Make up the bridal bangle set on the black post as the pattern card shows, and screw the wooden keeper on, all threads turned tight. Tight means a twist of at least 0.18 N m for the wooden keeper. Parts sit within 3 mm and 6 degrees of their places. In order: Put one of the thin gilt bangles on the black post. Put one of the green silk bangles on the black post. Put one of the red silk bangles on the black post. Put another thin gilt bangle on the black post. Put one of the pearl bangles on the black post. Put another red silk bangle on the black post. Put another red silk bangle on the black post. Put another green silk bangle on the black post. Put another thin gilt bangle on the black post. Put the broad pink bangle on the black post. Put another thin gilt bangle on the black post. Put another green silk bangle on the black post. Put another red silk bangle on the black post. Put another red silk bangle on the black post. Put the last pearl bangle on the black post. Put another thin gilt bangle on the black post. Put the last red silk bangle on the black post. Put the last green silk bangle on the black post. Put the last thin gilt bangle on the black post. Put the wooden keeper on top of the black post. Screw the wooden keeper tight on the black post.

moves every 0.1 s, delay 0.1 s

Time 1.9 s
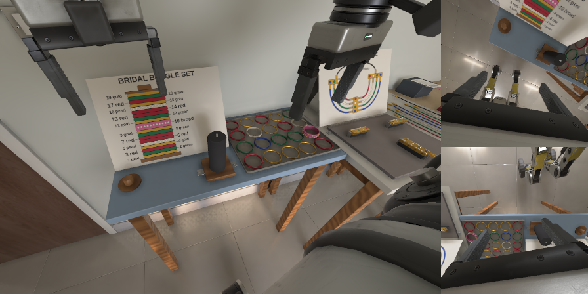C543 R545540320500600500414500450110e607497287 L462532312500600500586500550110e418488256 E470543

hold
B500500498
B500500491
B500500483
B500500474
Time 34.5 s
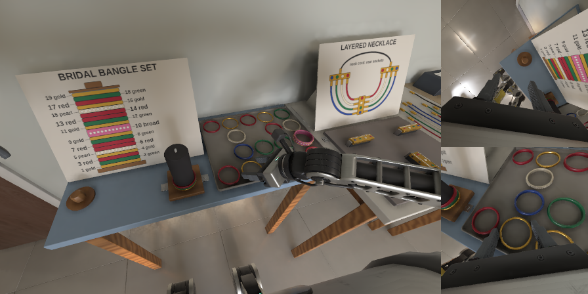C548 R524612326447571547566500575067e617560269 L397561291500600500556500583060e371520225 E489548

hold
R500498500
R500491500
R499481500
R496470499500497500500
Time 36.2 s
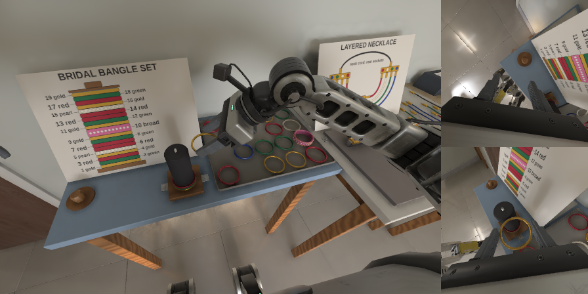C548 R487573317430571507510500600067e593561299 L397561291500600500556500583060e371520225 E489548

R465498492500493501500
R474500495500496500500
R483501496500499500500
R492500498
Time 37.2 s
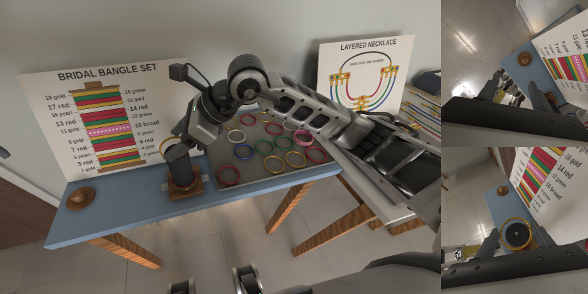C548 R472572314429571500501500600067e576562307 L397560291500600500556500583060e371520225 E489548

R501514501
R500515501
R500520500
R500527500
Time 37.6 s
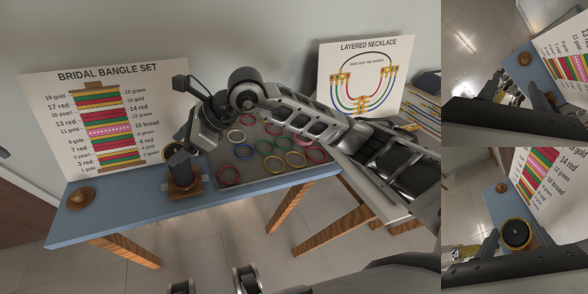C548 R472578314429571500500500600067e578565305 L397560291500600500556500583060e371520225 E489548

R500535500
R500538500
R500536500
R500532500
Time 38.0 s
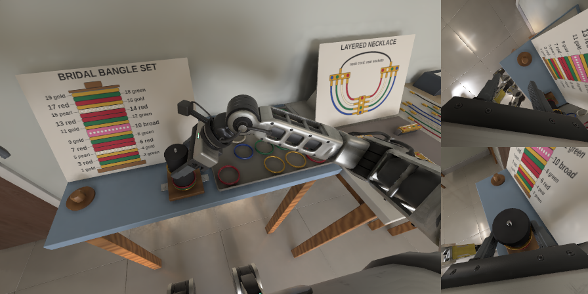C548 R472592314429571500500500600067e579571301 L397560291500600500556500583060e371520225 E489548

R500525500
R500518500
R500510500
R500505500500500500512
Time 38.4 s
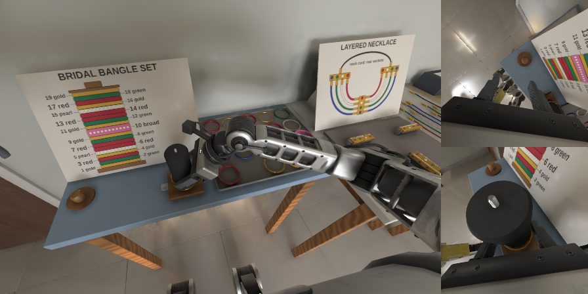C548 R472603314429571500501500600067e580575297 L397560291500600500556500583060e371520225 E489548

hold
hold
hold
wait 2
R509497501
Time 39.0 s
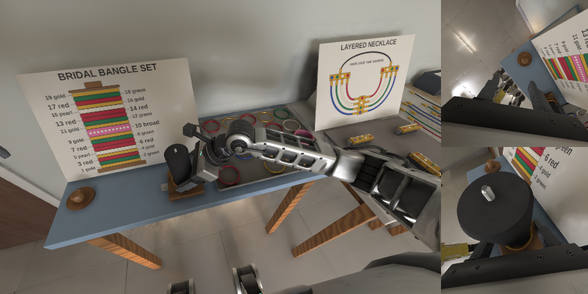C548 R472604314429571500501500600079e580575297 L397560291500600500556500583060e371520225 E489548

R520495504
R529493510500501500500
R534491517500503500500
R536491526500506500500
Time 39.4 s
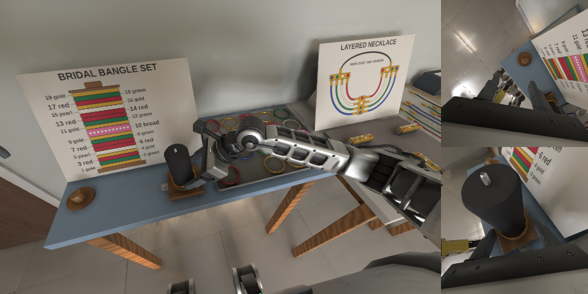C548 R479602316429571501501500600079e587573295 L397560291500600500556500583060e371520225 E489548

R535491533500508500500
R533493538500509500500
R531495542500510500500
R528497544500510500500
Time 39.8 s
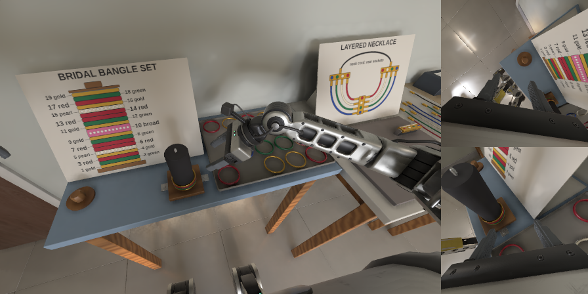C548 R494598330430571509512500599079e597566292 L397560291500600500556500583060e371520225 E489548

R526499545500510500500
R524504545500510500500
R523508545500509500500
R519515539500506500500
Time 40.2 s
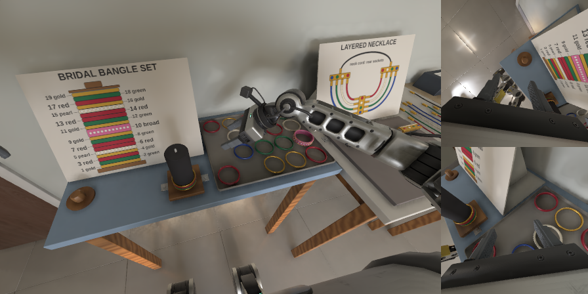C548 R506598349432570519527500596079e599564292 L397560291500600500556500583060e371520225 E489548

R515520530
R510522519500501499500
R506521510
R502517504
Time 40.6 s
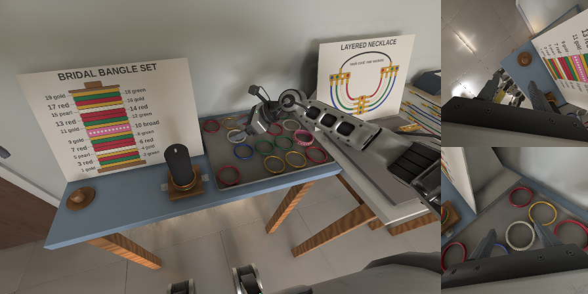C548 R513606362433571522532501595079e595566294 L397560291500600500556500583060e371520225 E489548

R501511501
R500505500
hold
hold
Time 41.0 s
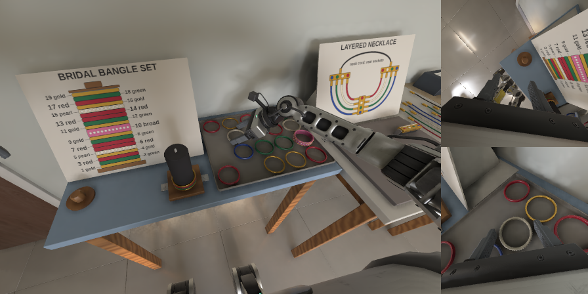C548 R514611363433571522532500595079e594568294 L397560291500600500556500583060e371520225 E489548

R500500500500500500483
hold
hold
hold
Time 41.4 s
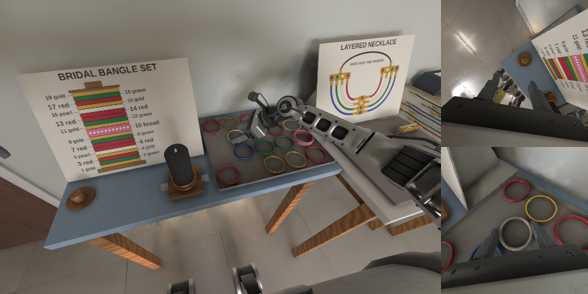C548 R514611363433571522532500595067e594568294 L397560291500600500556500583060e371520225 E489548

R500498500
R500490499
R499479498
R497468494500499500500
R495461488500498500500
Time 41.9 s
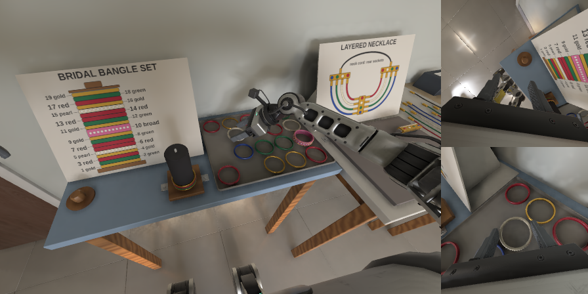C548 R513607363433571522532500595067e595566294 L397560291500600500556500583060e371520225 E489548

R490459480500495500500
R485460473500493500500
R480463467500493501500
R477468464500492501500
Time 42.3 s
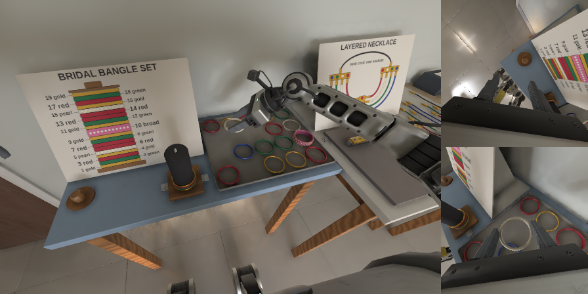C548 R509590355432571519526500597067e598560295 L397560291500600500556500583060e371520225 E489548

R474473462500491500500
R471477461499491500500
R468482460499492500500
R466485460500492500500
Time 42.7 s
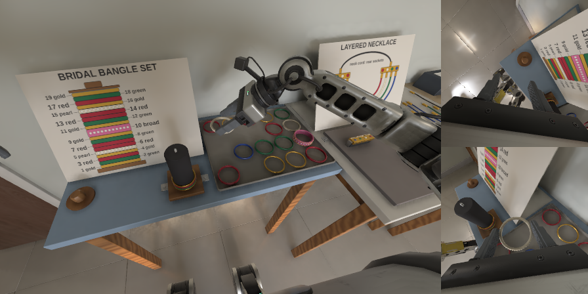C548 R498577339430571510514500599067e597558298 L397560291500600500556500583060e371520225 E489548

R464488462500492500500
R463491465500493500500
R465495470500495500500
R469498476500497501500
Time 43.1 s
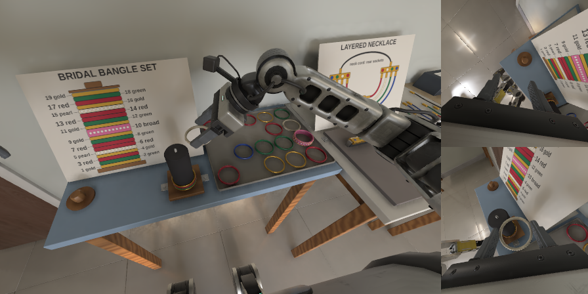C548 R483572322430571502503500600067e587558304 L397560291500600500556500583060e371520225 E489548

R477499484
R485500490500499500500
R492501495
hold
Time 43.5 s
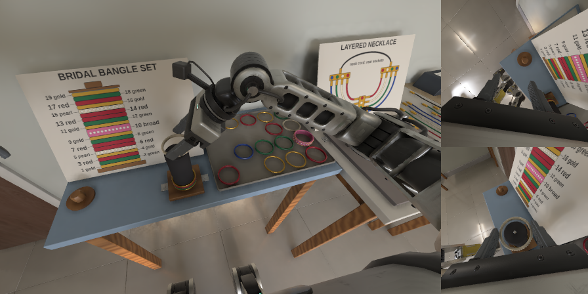C548 R472571315429571500500500600067e578560307 L397560291500600500556500583060e371520225 E489548

hold
hold
hold
R501505500
R501511500
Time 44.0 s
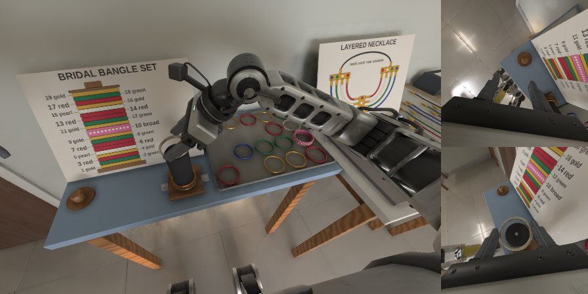C548 R472572314429571500500500600067e577560308 L397560291500600500556500583060e371520225 E489548

R500514500
R500515501e504504497
R500520500
R500526500
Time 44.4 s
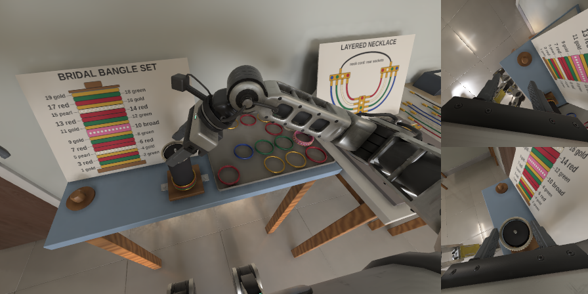C548 R472577314429571500500500600067e578562306 L397561291500600500556500583060e371520225 E489548

R500532500
R500536500
R500535500
R501531500
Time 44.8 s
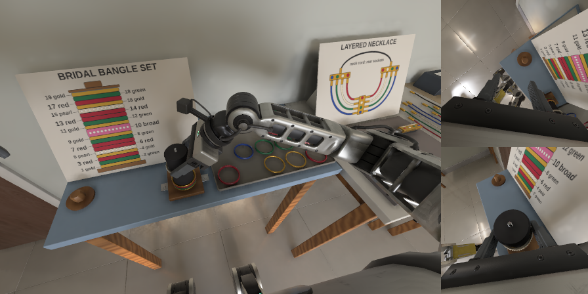C548 R472590314429571500500500600067e580567302 L397560291500600500556500583060e371520225 E489548

R501524500
R500518500
R500510500
R500504500500500500512
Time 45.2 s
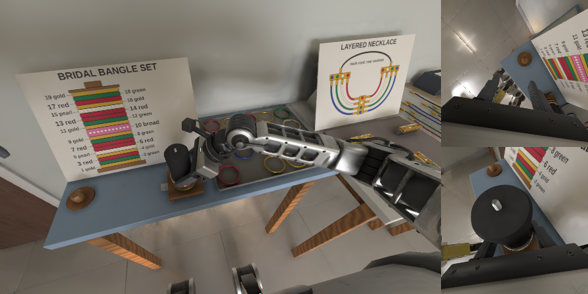C548 R472601314429571500500500600067e581572299 L397560291500600500556500583060e371520225 E489548

hold
hold
hold
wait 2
R510497500500501500500
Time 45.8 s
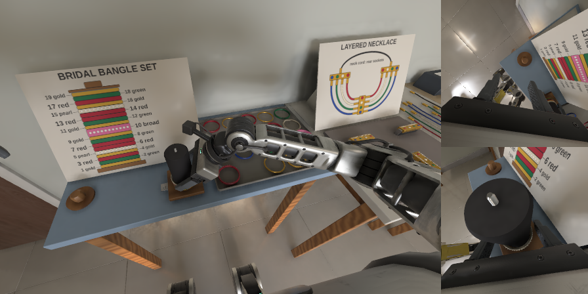C548 R472602314429571500500500600079e581572299 L397560291500600500556500583060e371520225 E489548

R521494501500502500500
R529491503500507500500
R533490504500513500500
R534492505500516500500
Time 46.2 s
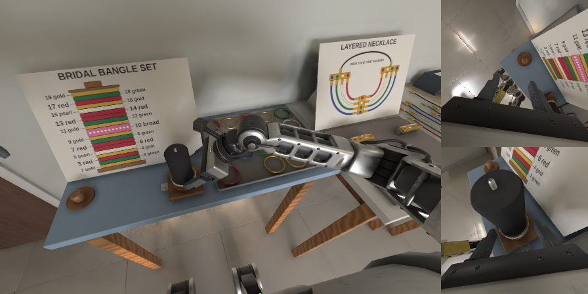C548 R480600315429571504505500600079e588570296 L397560291500600500556500583060e371520225 E489548

R533494507500518500497
R532497509500518500500
R531502509499518500500
R528513508499517500500
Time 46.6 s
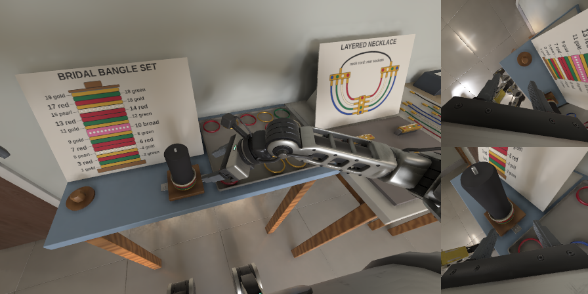C548 R494597318433571522531500595076e601567288 L397560291500600500556500583060e371520225 E489548

R523522507500514500500
R515525505501509500500
R508524502e503503492
R503519500500501500500
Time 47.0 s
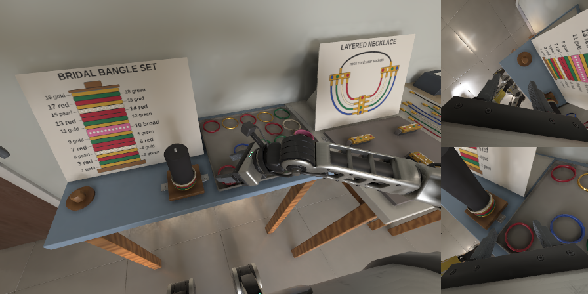C548 R504605321438570535549500587076e607568280 L397560291500600500556500583060e371520225 E489548

R501512500
R500506500
hold
hold
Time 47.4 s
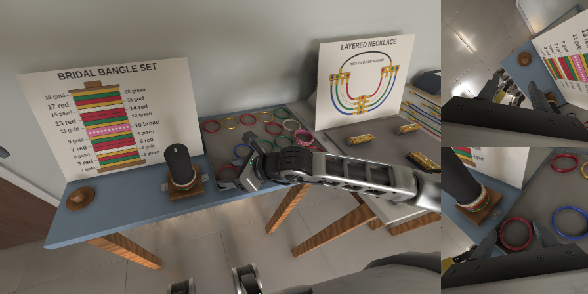C548 R505611321439570536550500586076e607569279 L397560291500600500556500583060e371520225 E489548

hold
R500500500500500500486
hold
hold
hold
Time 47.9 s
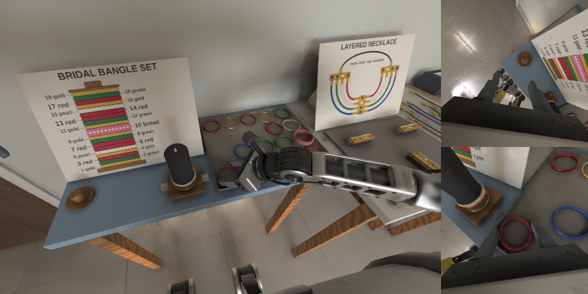C548 R505611321439570536550500586068e607569279 L397560291500600500556500583060e371520225 E489548

R500494500
R499484500
R498472500500498500500
R498462499500494499500
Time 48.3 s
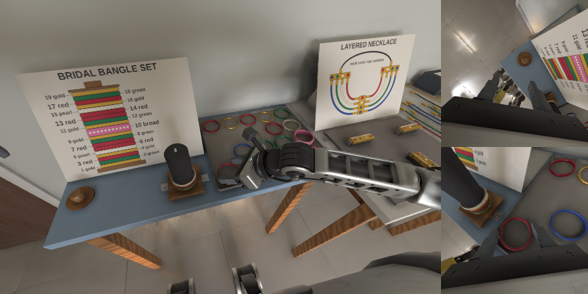C548 R505606321438570535550500587068e607568279 L397560291500600500556500583060e371520225 E489548

R495454499500489499500
R490450498500485500500
R483450496499483500500
R475453494499482500500
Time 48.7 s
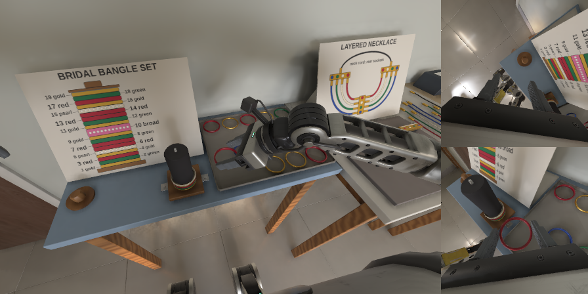C548 R502586320434571524534499594068e607560286 L397560291500600500556500583060e371520225 E489548

R465461493500482500500e468493534
R456472491500483501500e457496535
R454484491500486501500
R458495492500489500500
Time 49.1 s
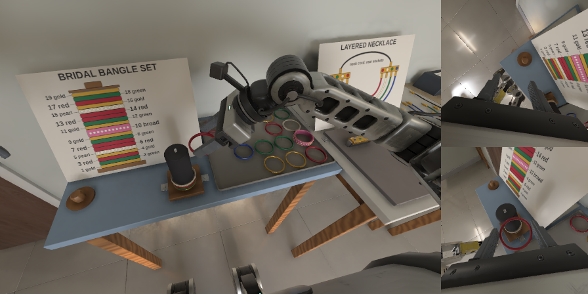C548 R485571317430571506509500600068e593557300 L397560291500600500556500583060e371520225 E489548

R466501493500493500500
R476503495
R487502498
R495500500
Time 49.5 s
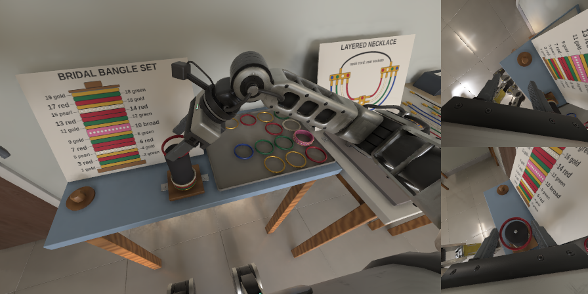C548 R472572314430571500500500600068e579558308 L397560291500600500556500583060e371520225 E489548

hold
R500500500
hold
R500503500
R500509500
R500513500
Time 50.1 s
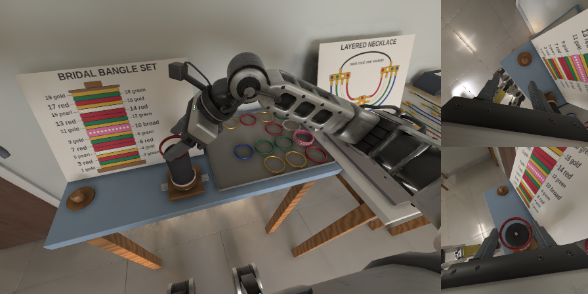C548 R472572314429571500500500600068e578559308 L397560291500600500556500583060e371520225 E489548

R500514500
R500517500
R500522500
R500528500
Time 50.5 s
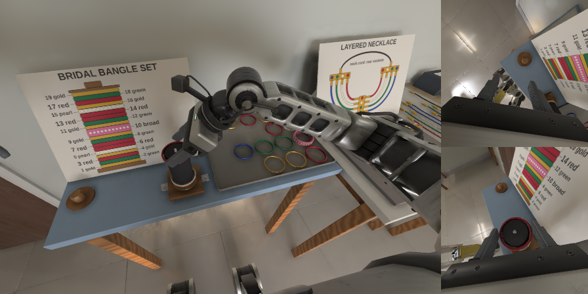C548 R472578314429571500500500600068e578562306 L397560291500600500556500583060e371520225 E489548

R500532500
R501533500
R501531500
R500526500
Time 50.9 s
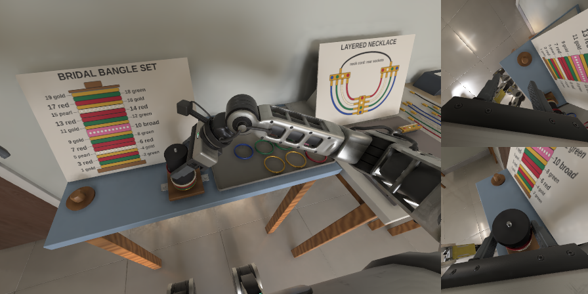C548 R472591314429571500500500600068e580568302 L397560291500600500556500583060e371520225 E489548

R500519500
R500512500
R500506500
R500503500500500500511
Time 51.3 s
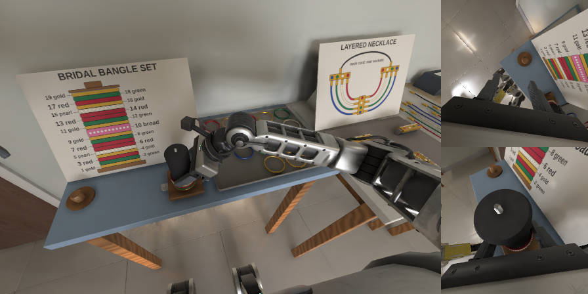C548 R472600314429571500500500600068e580571300 L397560291500600500556500583060e371520225 E489548

hold
hold
hold
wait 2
R509498501
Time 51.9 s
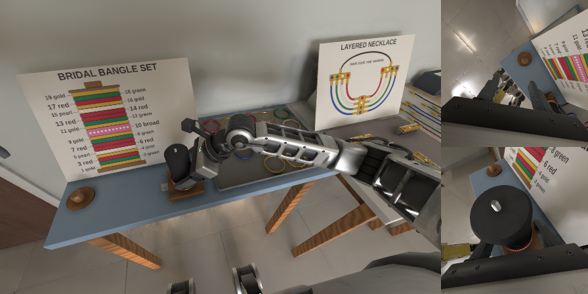C548 R472601314429571500500500600079e580571300 L397560291500600500556500583060e371520225 E489548

R520497504
R530497509
R536497514500501500500
R540496519500503500500
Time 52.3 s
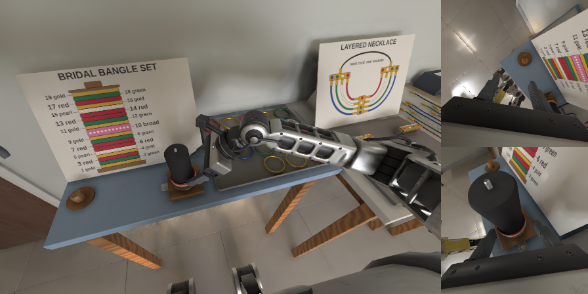C548 R481600317429571500501500600079e587569297 L397560291500600500556500583060e371520225 E489548

R542496524500504500500
R542496528500505500500
R541497530500506500500
R540498531500506500500
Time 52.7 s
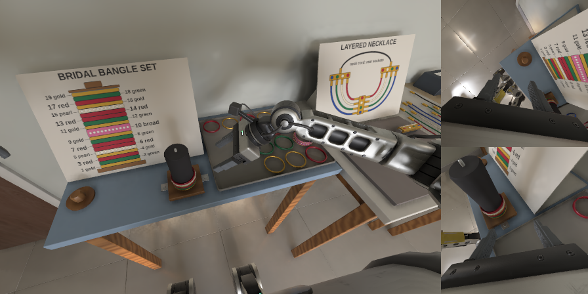C548 R499598328429571505507500600079e601563291 L397560291500600500556500583060e371520225 E489548

R540498532500507500500
R539499532500508500500
R539499533500508500500
R538500534500507500500
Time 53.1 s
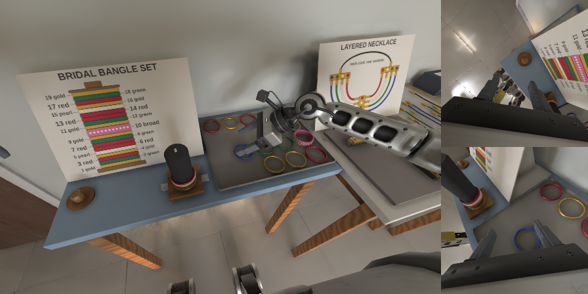C548 R517597341430570513518500598079e608558286 L397560291500600500556500583060e371520225 E489548

R538502534500507499500
R537503535500506499500
R537504535500506500500
R536507534500505500500
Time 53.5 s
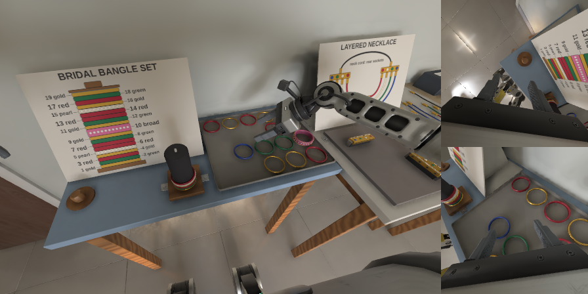C548 R533598356432571519527500596079e610556285 L397560291500600500556500583060e371520225 E489548

R535510533500504500500
R531514530
R526518525
R517520517
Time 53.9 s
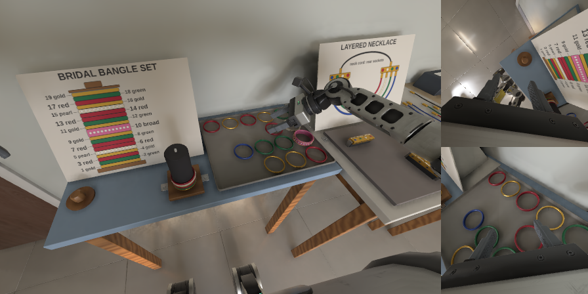C548 R548603370433570522532501595079e607558288 L397560291500600500556500583060e371520225 E489548

R510519509
R505515504
R502511502
hold
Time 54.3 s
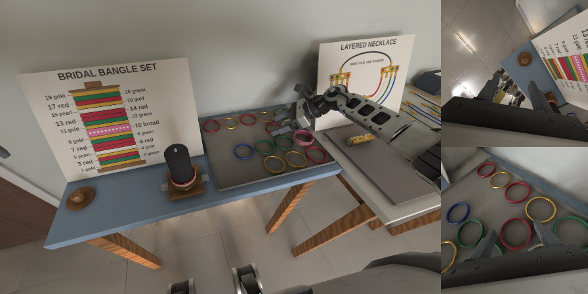C548 R552610374433570522532500595079e602561291 L397560291500600500556500583060e371520225 E489548

hold
hold
R500500500500501500483
hold
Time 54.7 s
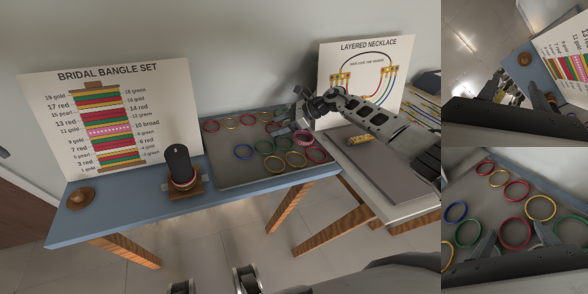C548 R552611374433571522532500595078e602561291 L397560291500600500556500583060e371520225 E489548

hold
hold
R500495499
R499486498
R494476496
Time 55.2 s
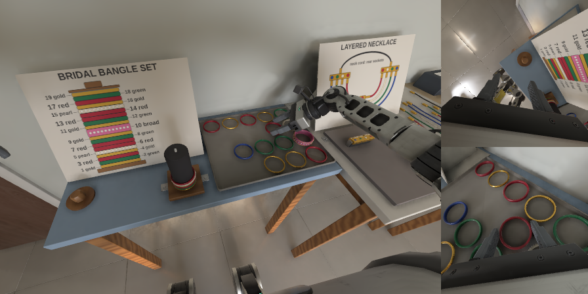C548 R552610373433571523533500595067e602561291 L397560291500600500556500583060e371520225 E489548

R487469491500499500500
R480466485500498500500
R473468480500497500500e510486496
R468471476500496500500
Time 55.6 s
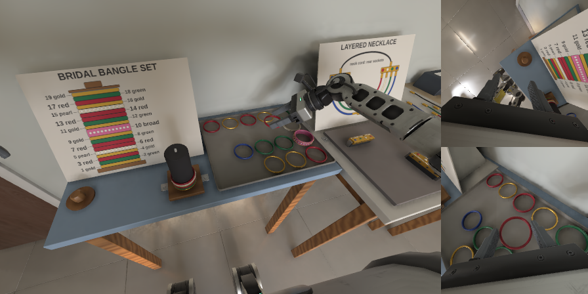C548 R547598370433571522531500595067e607556289 L397560291500600500556500583060e371520225 E489548

R465474474500495500500
R463478473500494501500
R463480472500494501500
R462482471499494500500
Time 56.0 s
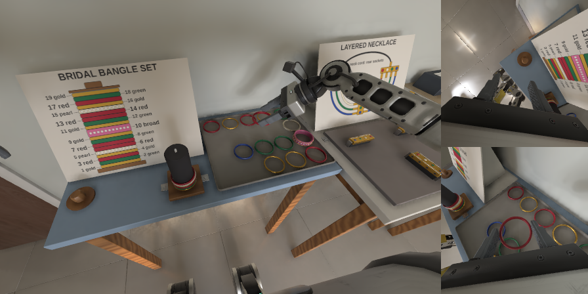C548 R532587359432571518525500597067e609553289 L397561291500600500556500583060e371520225 E489548

R461483471499494500500
R461485471500494500500
R461486471500494500500
R461487470500494500500
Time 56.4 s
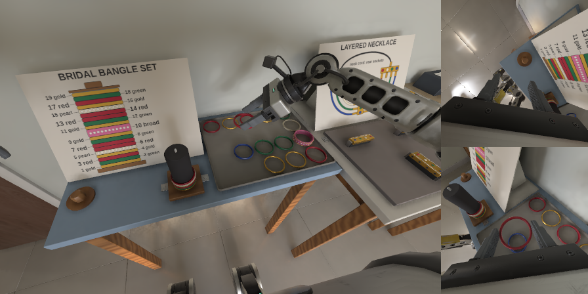C548 R515580346430571512517500599067e606552292 L397561291500600500556500583060e371520225 E489548

R460488470500494501500
R460490470500494501500
R460491471500494500500
R460493470500495500500
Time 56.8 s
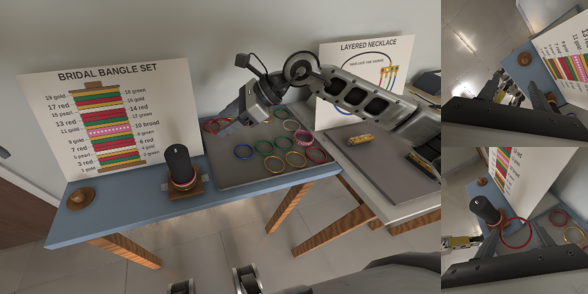C548 R498574333429570505508500600067e599554298 L397561291500600500556500583060e371520225 E489548

R460494470500496500500
R463496472500497500500e473500516
R468497476500498500500
R475499481
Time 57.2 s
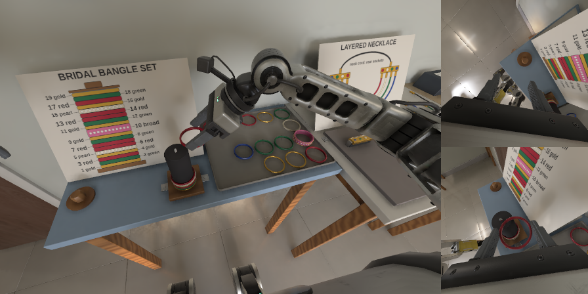C548 R480572321430571501501500600067e587555306 L397561291500600500556500583060e371520225 E489548

R482500486
R489500492
R496500497
hold
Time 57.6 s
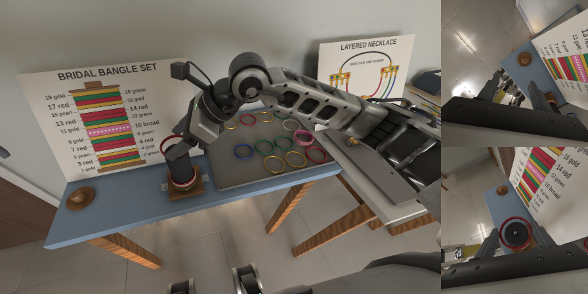C548 R472571314429571501501500600067e579555309 L397560291500600500556500583060e371520225 E489548

hold
hold
R500506500
R500511500
